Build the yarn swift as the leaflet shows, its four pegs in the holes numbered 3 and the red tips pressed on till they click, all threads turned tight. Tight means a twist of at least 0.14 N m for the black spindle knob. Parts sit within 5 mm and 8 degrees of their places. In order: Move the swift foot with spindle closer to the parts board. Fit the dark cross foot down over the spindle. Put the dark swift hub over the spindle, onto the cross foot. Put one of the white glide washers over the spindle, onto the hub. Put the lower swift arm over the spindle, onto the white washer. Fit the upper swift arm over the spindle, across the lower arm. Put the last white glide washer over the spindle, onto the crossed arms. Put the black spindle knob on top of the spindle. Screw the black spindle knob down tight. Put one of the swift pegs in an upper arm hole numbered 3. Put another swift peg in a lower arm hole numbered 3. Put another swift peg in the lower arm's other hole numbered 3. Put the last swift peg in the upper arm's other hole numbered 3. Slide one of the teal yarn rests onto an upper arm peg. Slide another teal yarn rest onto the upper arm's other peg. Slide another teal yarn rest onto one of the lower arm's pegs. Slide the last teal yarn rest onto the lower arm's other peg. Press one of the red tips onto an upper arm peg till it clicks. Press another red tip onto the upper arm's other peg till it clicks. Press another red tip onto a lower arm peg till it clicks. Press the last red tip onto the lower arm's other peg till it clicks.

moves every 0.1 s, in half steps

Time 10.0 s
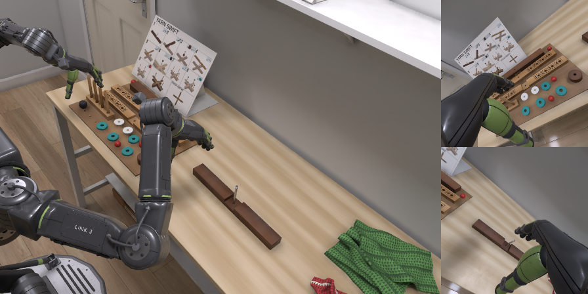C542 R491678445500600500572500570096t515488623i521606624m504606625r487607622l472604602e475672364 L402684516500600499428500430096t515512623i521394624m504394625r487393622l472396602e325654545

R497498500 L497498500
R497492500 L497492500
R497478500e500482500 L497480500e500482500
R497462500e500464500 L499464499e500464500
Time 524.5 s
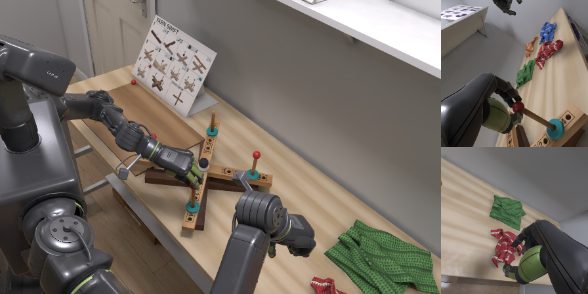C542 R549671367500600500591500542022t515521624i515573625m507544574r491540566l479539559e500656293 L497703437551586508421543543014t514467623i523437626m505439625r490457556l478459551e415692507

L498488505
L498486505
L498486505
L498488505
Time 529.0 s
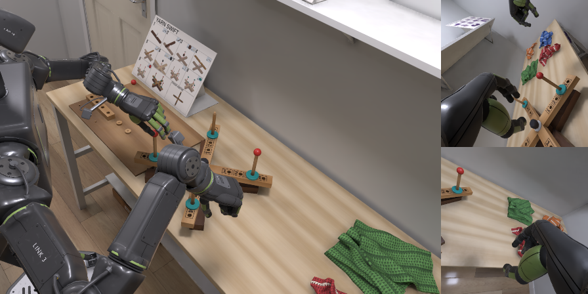C542 R514671390500600500595500533022t515521624i515573625m507544574r491540566l479539559e458655321 L468682467551586503425542551037t515479624i524427625m506428625r490460566l479461559e405680545

E432514
E433514
E454509
hold
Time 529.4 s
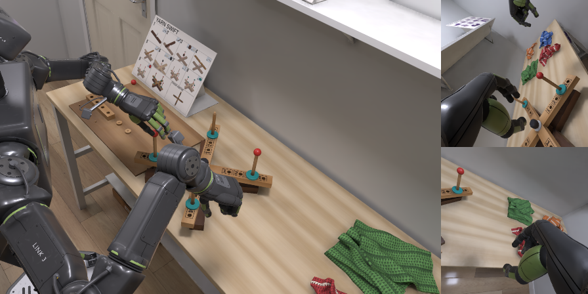C542 R514671390500600500595500533022t515521624i515573625m507544574r491540566l479539559e458655321 L468682467551586503425542551037t515479624i524427625m506428625r490460566l479461559e405680545

hold
hold
L496498502
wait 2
L493498518499494502500
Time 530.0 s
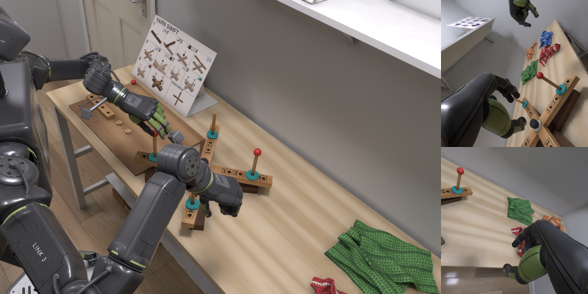C542 R514671390500600500595500533022t515521624i515573625m507544574r491540566l479539559e458655321 L468682467551586503425542551037t515479624i524427625m506428625r490460566l479461559e405680545

L490498539496488502500t500495500i500503500m500503500r500500499
L493498563495482503500t500500501i500499500m501500500r500500501
L503498582493478505500t500493499i500503499m500503499r500500499
L513498596493474505500t499501500i500499500m500499500r500500501
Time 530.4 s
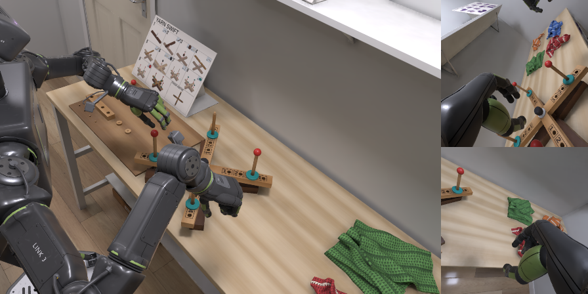C542 R514671390500600500595500533022t515521624i515573625m507544574r491540566l479539559e458655321 L468682479548588506418542540034t515477624i524428625m506429625r490460566l479461559e396678551

L516498604493472505500
L502496605492472503500
L482496606492472503500e416464533
L468496604493474505500e407456531
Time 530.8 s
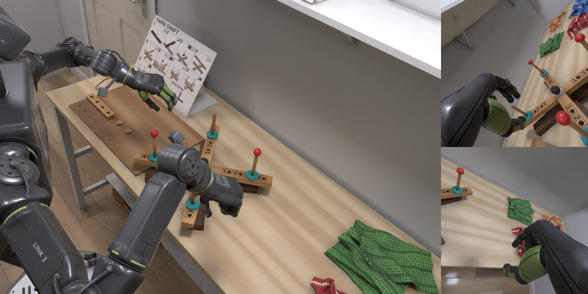C542 R515671390500600500595500533022t515521624i515573625m507544574r491540566l479539559e458656321 L468682501543590510411541519034t515477624i524428625m506428625r490460566l479461559e380673558

L462496602493474505500t500501500e405452521
L459498602493472505500
L457498598492472506500
R498500499 L455498598492470506500
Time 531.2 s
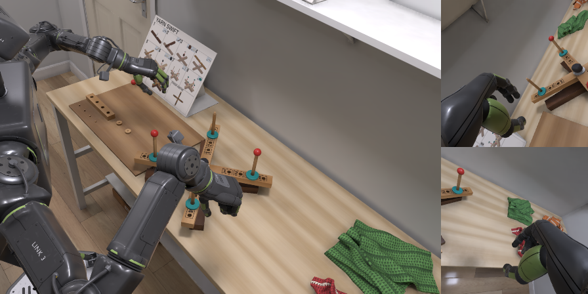C542 R514671390500600500595500533022t515521624i515573625m507544574r491540566l479539559e458655321 L460682523537592513407537498035t515478624i524428625m506428625r490460566l479461559e359662561

L454496595492466506500
L452496596491466508500
L450496594491468508500
L452498596492466506500
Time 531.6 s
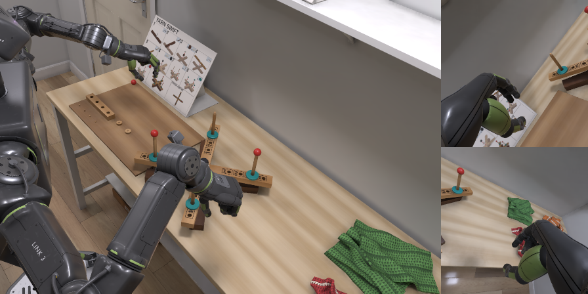C542 R514671390500600500595500533022t515521624i515573625m507544574r491540566l479539559e458655321 L450682544528595515409531473035t515478624i524428625m506428625r490460566l479461559e343648559

L454498595490466505500
L457498598489466506500
L459498599491466508500e476482488
L462502599491466508500e487494494
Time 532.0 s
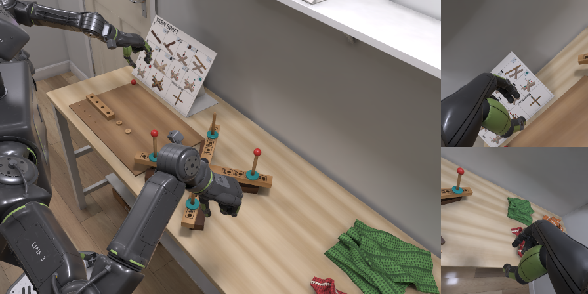C542 R514670390500600500595500533022t515521624i515573625m507544574r491540566l479539559e458656322 L442682563521597514417525451035t515478624i524428625m506428625r490460566l479461559e335640555

L464510596491466508500
L469520594492468506500
L470538590492468506500
L472546587493472505500
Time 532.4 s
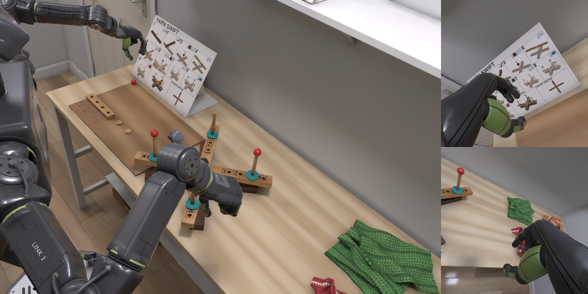C542 R514671390500600500595500533022t515521624i515573625m507544574r491540566l479539559e458655321 L434686584513599511430517430035t515478624i524428625m506428625r490460566l479461559e335641555

L473556583495476506500
L476568574495476506500
L478576568495478503500
L479578567495478503500
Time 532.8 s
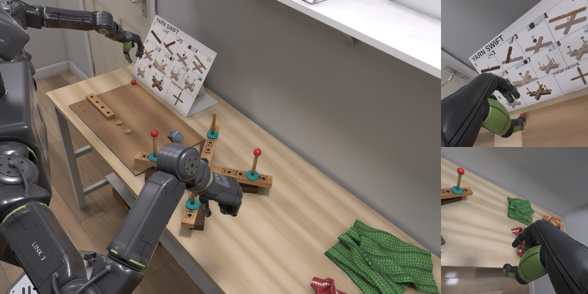C542 R514671391500600500595500533022t515521624i515573625m507544574r491540566l479539559e458655321 L429701604508599507446510416035t515478624i524428625m506428625r490460566l479461559e339645558

L478578565496478505500
L479580564496478505500
L480580562495478506500
L482574558495480503500
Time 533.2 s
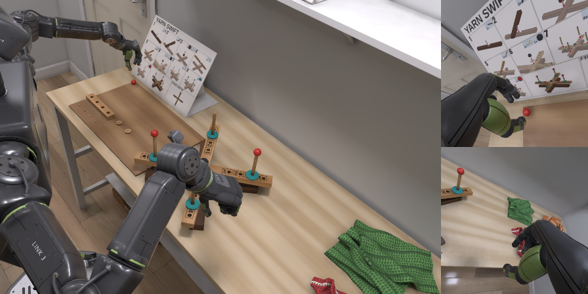C542 R514670391500600500595500533022t515521624i515573625m507544574r491540566l479539559e458655321 L424719618503600503460504408035t515478624i524428625m506428625r490460566l479461559e347655560

L482564551497482503500
L486548538497486503500
L492530525499490502500
L496510510
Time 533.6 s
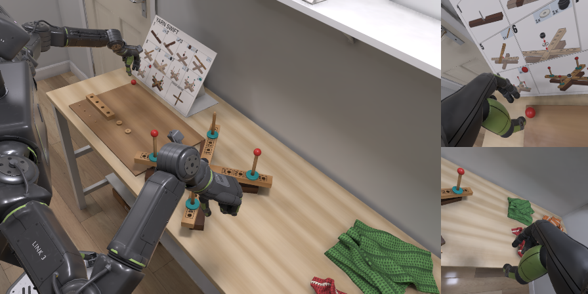C542 R514670391500600500595500533022t515521624i515573625m507544574r491540566l479539559e458655321 L421730628501600500470500405035t515478624i524428625m506428625r490460566l479461559e354663560

hold
hold
hold
hold
L500496497
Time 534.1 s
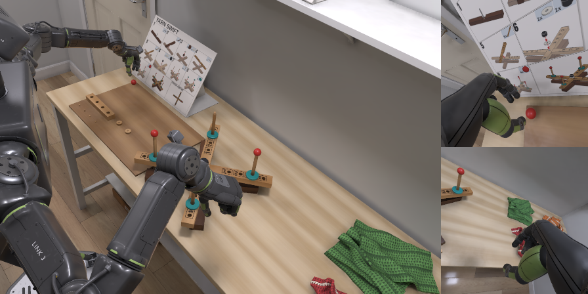C542 R514670391500600500595500533022t515521624i515573625m507544574r491540566l479539559e458655321 L421731628501600500471501404035t515478624i524428625m506428625r490460566l479461559e354664560

L501496496
hold
hold
hold
L498506496
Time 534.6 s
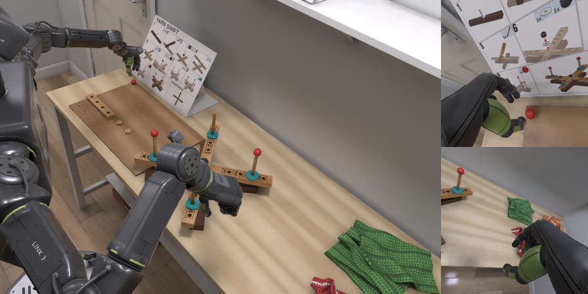C542 R514670391500600500595500533022t515521624i515573625m507544574r491540566l479539559e458655321 L422730628501600500471501404035t515478624i524428625m506428625r490460566l479461559e354664560

L498518493
L499530492
L498534493
L498532496
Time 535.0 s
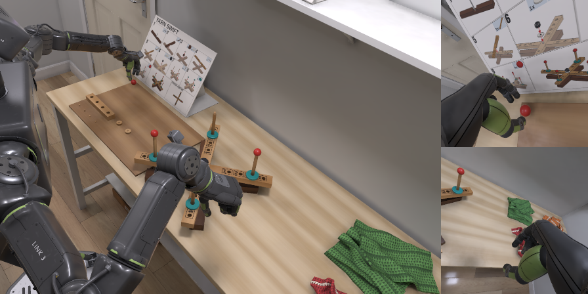C542 R514670391500600500595500533022t515521624i515573625m507544574r491540566l479539559e458655321 L422736627501600500471501404035t515478624i524428625m506428625r490460566l479461559e355666560

L498526496
L497518497
L498512499
hold
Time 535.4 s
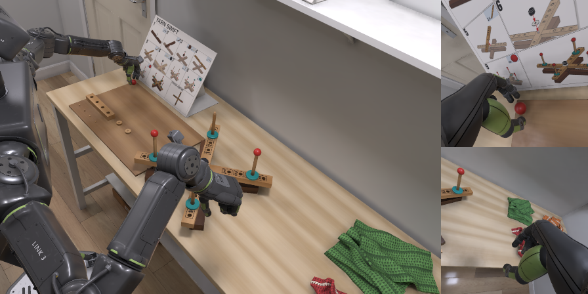C542 R514670391500600500595500533022t515521624i515573625m507544574r491540566l479539559e458655321 L422741627501600500471501404035t515478624i524428625m506428625r490460566l479461559e356668559

hold
hold
L498500499
L498504499
L498504499499500502500
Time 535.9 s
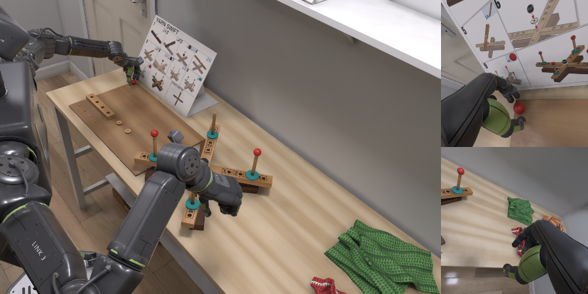C542 R514670391500600500595500533022t515521624i515573625m507544574r491540566l479539559e458655321 L422742627501600500471501404035t515478624i524428625m506428625r490460566l479461559e356669559

L498502499
hold
hold
Lt500496500i500504500m500505500
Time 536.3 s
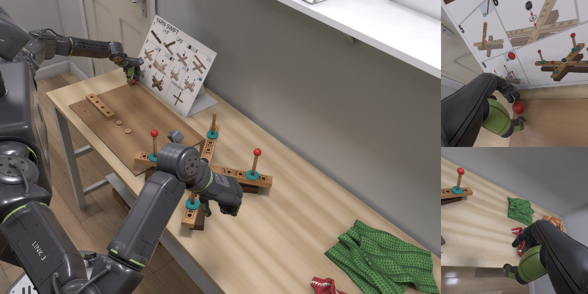C542 R514670391500600500595500533022t515521624i515573625m507544574r491540566l479539559e458655321 L422743627501600500471500404035t515478624i524428625m506428625r490460566l479461559e357669559

hold
Lt500496500i500504500
Lt500496500i500504500m500505500
Li500504500m500505500
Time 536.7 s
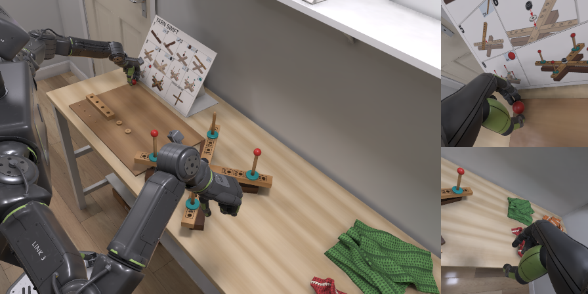C542 R514670391500600500595500533022t515521624i515573625m507544574r491540566l479539559e458655321 L422743627501600500471500404024t515473624i524433625m506435625r490460566l479461559e357669559

Lt500497500i500504500
Lt500497500i500505500m500505500
Lt500501500i500505500m500505500
Lt500499500i500501500m501500500
